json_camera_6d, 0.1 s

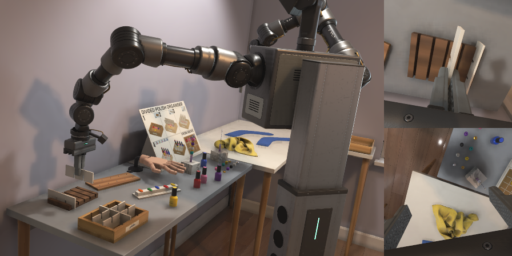R 293 -177 1953, -10 97 22, -99 -8 -12, 110. L -397 153 1425, -10 97 21, -45 15 -88, 3. Base. Camera 628, 10 -97 -23
{"right": {"position": [0.293, -0.177, 1.953], "rotation": [0.103, 0.232, -0.967, -0.989, -0.078, -0.124], "gripper": 0.110}, "left": {"position": [-0.397, 0.153, 1.425], "rotation": [0.886, 0.185, -0.425, -0.453, 0.147, -0.879], "gripper": 0.003}, "base": [0.000, 0.000, 0.000]}

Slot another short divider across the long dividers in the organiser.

{"right": {"position": [0.294, -0.177, 1.953], "rotation": [0.103, 0.233, -0.967, -0.989, -0.079, -0.124], "gripper": 0.110}, "left": {"position": [-0.352, 0.149, 1.396], "rotation": [0.887, 0.167, -0.430, -0.454, 0.155, -0.877], "gripper": 0.000}, "base": [0.000, 0.000, 0.000]}
